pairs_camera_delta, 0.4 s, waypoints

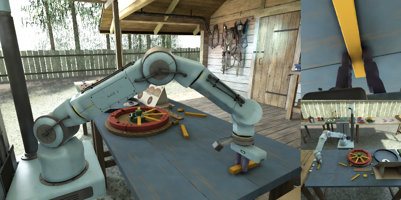R 316 230 647, 3 97 26, 41 22 -89, 17. Base. Camera 413, -3 -97 -25

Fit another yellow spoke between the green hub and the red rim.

position x=-3 y=-12 z=-2 grip=-17
